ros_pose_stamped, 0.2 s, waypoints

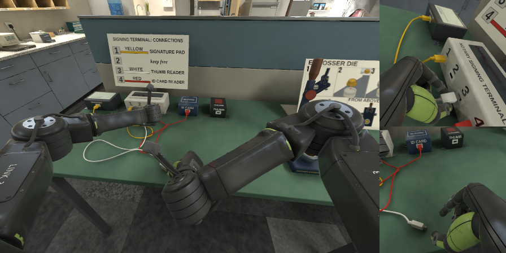R 381 79 59, 32 51 -80, 85 -53 0, 16, tips 15 25 124, 15 69 126, 6 44 74, -10 40 66, -22 39 59. L 718 285 35, 82 -4 -57, 0 -100 7, 5, tips 11 -31 124, 16 -57 126, 7 -45 62, -10 -43 56, -22 -42 51. Base. Head 5 39. Camera 107 9 452, 77 7 -63, 9 -100 0
right_pose: {position: {x: 0.3815, y: 0.0790, z: 0.0593}, orientation: {x: -0.830, y: -0.460, z: -0.277, w: 0.151}}
right_gripper: {position: 0.0160}
right_thumb: {thumb_x: 0.0150, thumb_y: 0.0253, thumb_z: 0.1243}
right_index: {index_x: 0.0148, index_y: 0.0689, index_z: 0.1255}
right_middle: {middle_x: 0.0062, middle_y: 0.0436, middle_z: 0.0738}
right_ring: {ring_x: -0.0099, ring_y: 0.0401, ring_z: 0.0659}
right_little: {little_x: -0.0215, little_y: 0.0394, little_z: 0.0595}
left_pose: {position: {x: 0.7181, y: 0.2853, z: 0.0354}, orientation: {x: 0.885, y: 0.015, z: 0.464, w: 0.033}}
left_gripper: {position: 0.0054}
left_thumb: {thumb_x: 0.0109, thumb_y: -0.0309, thumb_z: 0.1243}
left_index: {index_x: 0.0158, index_y: -0.0572, index_z: 0.1263}
left_middle: {middle_x: 0.0066, middle_y: -0.0454, middle_z: 0.0624}
left_ring: {ring_x: -0.0097, ring_y: -0.0425, ring_z: 0.0560}
left_little: {little_x: -0.0220, little_y: -0.0419, little_z: 0.0511}
base: {forward: 0.0000, left: 0.0000, turn_left: 0.000}
head: {pan: 0.093, tilt: 0.681}

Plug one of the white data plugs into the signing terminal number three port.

right_pose: {position: {x: 0.3816, y: 0.0792, z: 0.0592}, orientation: {x: -0.830, y: -0.460, z: -0.277, w: 0.151}}
right_gripper: {position: 0.0157}
right_thumb: {thumb_x: 0.0151, thumb_y: 0.0246, thumb_z: 0.1243}
right_index: {index_x: 0.0148, index_y: 0.0687, index_z: 0.1254}
right_middle: {middle_x: 0.0058, middle_y: 0.0433, middle_z: 0.0734}
right_ring: {ring_x: -0.0100, ring_y: 0.0400, ring_z: 0.0658}
right_little: {little_x: -0.0213, little_y: 0.0395, little_z: 0.0595}
left_pose: {position: {x: 0.7182, y: 0.2850, z: 0.0368}, orientation: {x: 0.884, y: 0.013, z: 0.466, w: 0.033}}
left_gripper: {position: 0.0000}
left_thumb: {thumb_x: 0.0159, thumb_y: -0.0459, thumb_z: 0.1203}
left_index: {index_x: 0.0184, index_y: -0.0416, index_z: 0.1208}
left_middle: {middle_x: 0.0065, middle_y: -0.0453, middle_z: 0.0622}
left_ring: {ring_x: -0.0099, ring_y: -0.0420, ring_z: 0.0563}
left_little: {little_x: -0.0217, little_y: -0.0419, little_z: 0.0510}
base: {forward: 0.0001, left: -0.0001, turn_left: 0.000}
head: {pan: 0.092, tilt: 0.681}
